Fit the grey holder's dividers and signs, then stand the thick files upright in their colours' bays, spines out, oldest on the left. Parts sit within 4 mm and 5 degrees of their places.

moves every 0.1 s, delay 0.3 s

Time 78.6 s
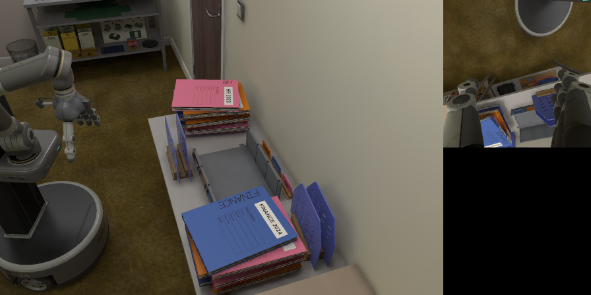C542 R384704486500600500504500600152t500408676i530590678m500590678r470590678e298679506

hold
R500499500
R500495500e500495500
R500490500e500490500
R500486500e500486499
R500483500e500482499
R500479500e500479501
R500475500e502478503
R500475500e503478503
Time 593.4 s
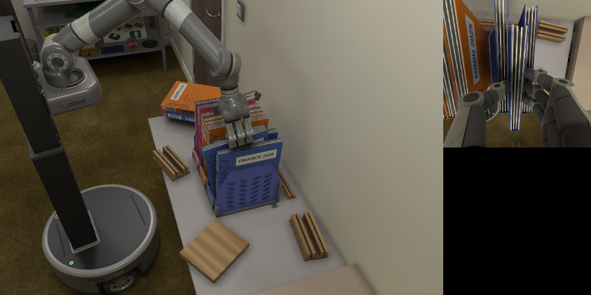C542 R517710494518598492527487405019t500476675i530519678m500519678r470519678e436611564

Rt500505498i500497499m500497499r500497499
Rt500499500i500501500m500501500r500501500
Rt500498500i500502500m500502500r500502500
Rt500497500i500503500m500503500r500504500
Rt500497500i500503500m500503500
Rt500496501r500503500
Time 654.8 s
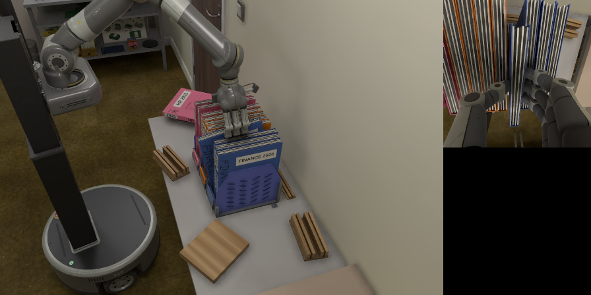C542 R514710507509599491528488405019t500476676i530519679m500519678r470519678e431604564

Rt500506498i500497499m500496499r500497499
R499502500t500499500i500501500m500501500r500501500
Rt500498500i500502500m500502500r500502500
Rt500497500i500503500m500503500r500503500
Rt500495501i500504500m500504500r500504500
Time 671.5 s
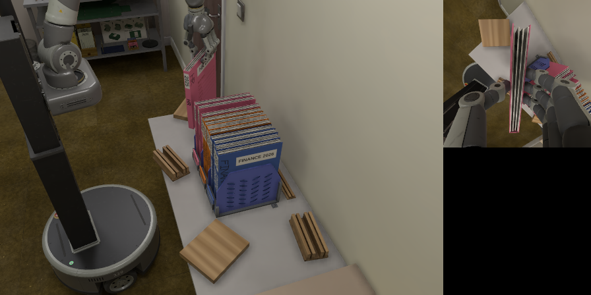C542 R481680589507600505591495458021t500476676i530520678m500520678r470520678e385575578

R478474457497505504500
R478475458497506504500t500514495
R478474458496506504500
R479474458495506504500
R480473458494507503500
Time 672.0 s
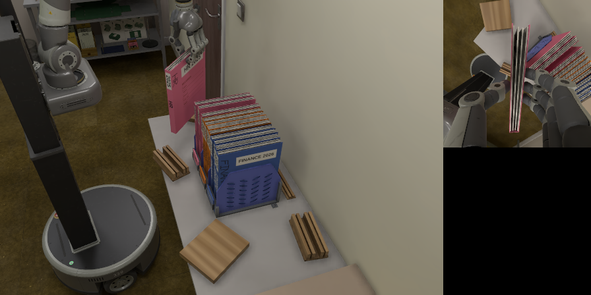C542 R470667565502600502587500451021t500476676i530520677m500520678r470520678e375569565

R482472458494508502500
R485471459493509502500
R489472461493509501500
R496474467493509499500
R501477473494508498500
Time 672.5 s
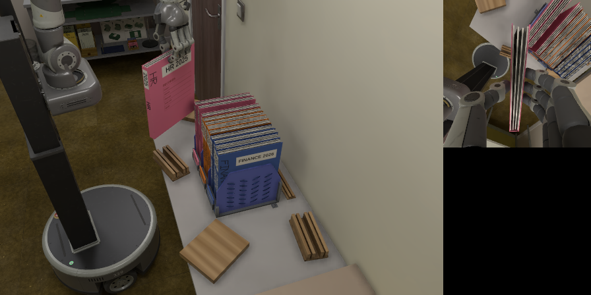C542 R459653541498600494580498440020t500476676i530520677m500520678r470520678e364567554

R504482481496506498500
R506486488497504498500
R504491494498503498500
R501495498
hold
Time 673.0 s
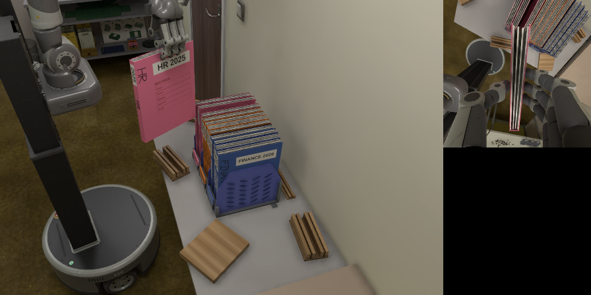C542 R458642525500599486570490429020t500476676i530520677m500520678r470520678e360567550

hold
R500497501
hold
Rt500517494i500494499m500492497r500491497
R499498501499500501500t500520492i500492498m500490497r500489496
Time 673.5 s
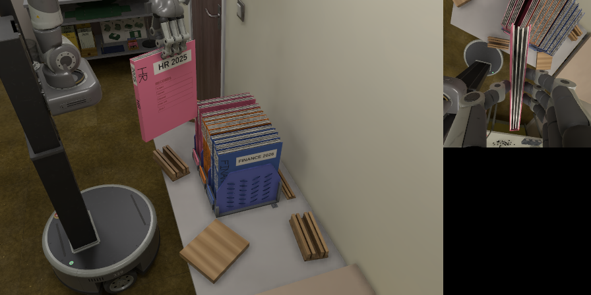C542 R459641524501599485569488428020t500476676i530520677m500520678r470520678e360567550

Ri500491498r500488496
R500498500t500520491i500490497m500489496
hold
hold
hold
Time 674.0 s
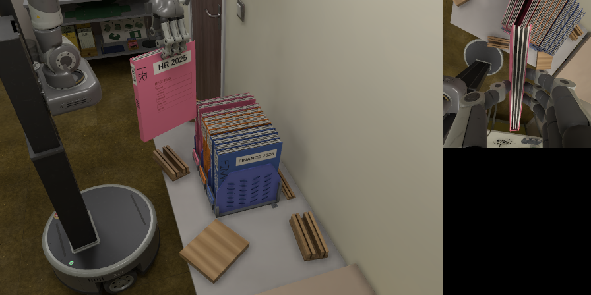C542 R459642524501599485569489428020t500477676i530520678m500520678r470520678e361567551

R499497501
hold
hold
hold
R506499503499499502500
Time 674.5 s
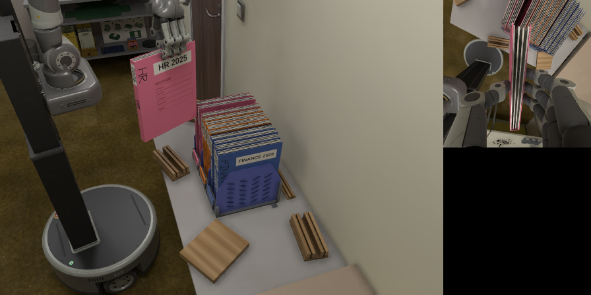C542 R459642524501599485569488428020t500477676i530520678m500520678r470520678e361567551

R513501505499499503500
R516500506
R513498505
R508496501499502500500
R505497499499504500500
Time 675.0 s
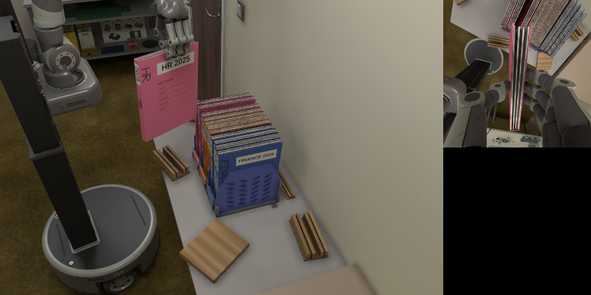C542 R462643525498599484570490429020t500477676i530520678m500520678r470520678e366567554

R502497503500508500500
R498497508500513500500
R496496512499516500500
R495497513499516500500
R495497513499516500500
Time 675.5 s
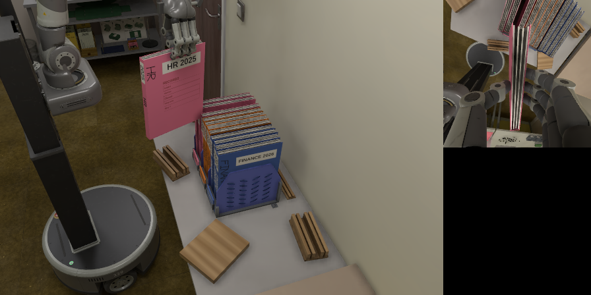C542 R466643527497599485562490422019t500477676i530520678m500520678r470520678e372568558

R496497512500516500500
R501497511500512501500
R506497510500508501500
R511498509
R512497506
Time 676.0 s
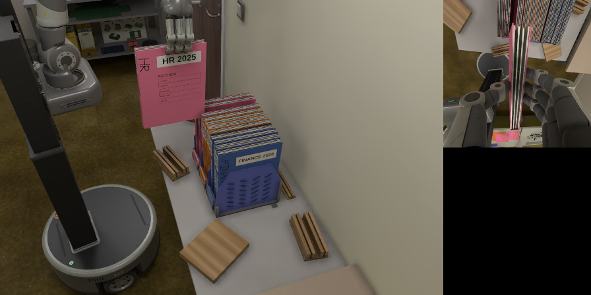C542 R464643533493599486536489407019t500477676i530520678m500520678r470520678e371568559

R508497503
R503497502
hold
R499496500t500520492i500491498r500487495
hold
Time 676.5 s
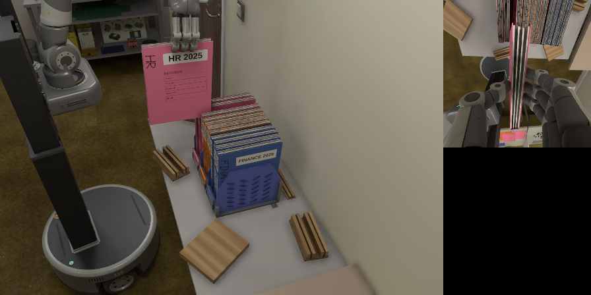C542 R469643537492599486532489406019t500477676i530520678m500520678r470520678e377570563

hold
R507509503500500500500
R515522505501501498500e514504512
R523533508501501497500e518506515
R527537510501500496500e522509515
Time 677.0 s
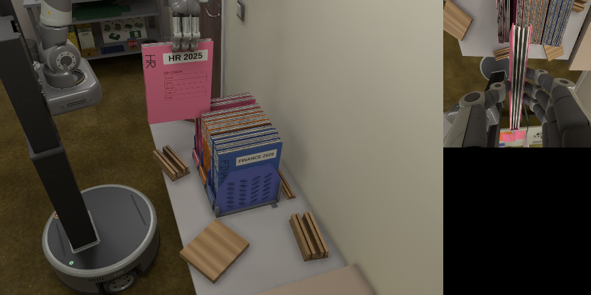C542 R470643537492599486532489406020t500477676i530520678m500520678r470520678e377570563

R528540509501500495500
R528541509501500495500
R529541509502500494500
R529541510502500494500
R528540509501500494500
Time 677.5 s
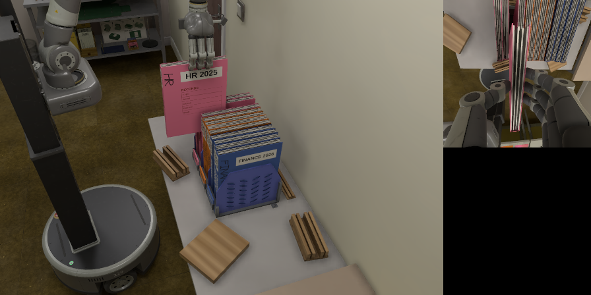C542 R483665542498599488530490405020t500477676i530520678m500520678r470519678e389574571

R527539509501500494500
R521534507
R515527504501501497500
R510520503
R506518503501500498500
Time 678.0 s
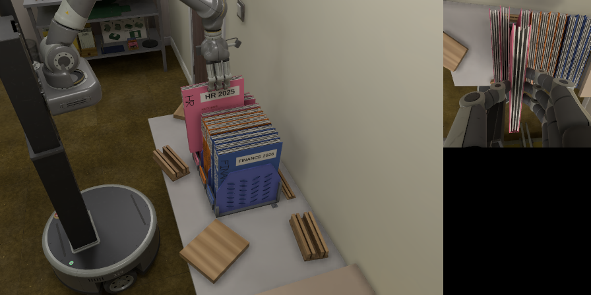C542 R499689547506599491529489405020t500477676i530520679m500520678r470519678e405583578

R501519501
R494524499501500498500
R489531498501501498500t500520492i500489496m500490497r500489498
R486537497501501499500
R485537496
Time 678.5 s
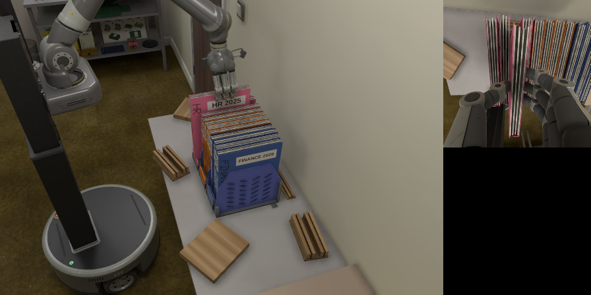C542 R504699548510599492529489405019t500478675i530520679m500520677r470519676e412589579

R502498499500500501500
R502498498500500501500
hold
hold
R497501500
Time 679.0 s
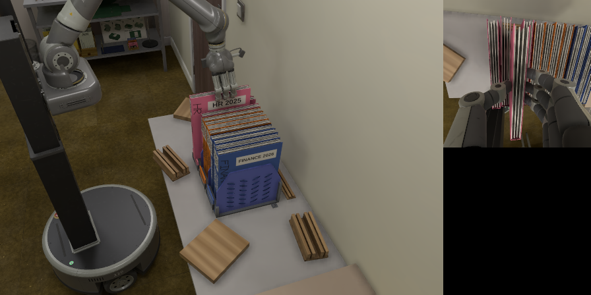C542 R506699549513599492529488405019t500479674i530521679m500521678r470521679e411588579

hold
R498497500
R497492499
R498491499
R500492499
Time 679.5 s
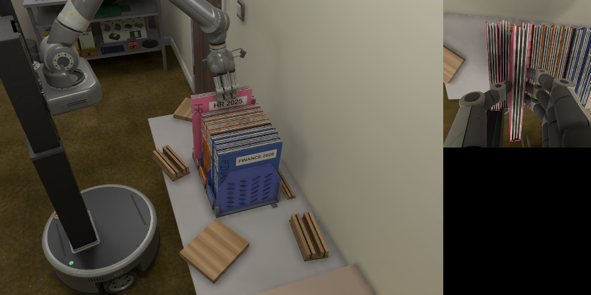C542 R506700549514599492529488405019t500479674i530521679m500521678r470521679e411588579

hold
hold
hold
hold
hold
R499496500
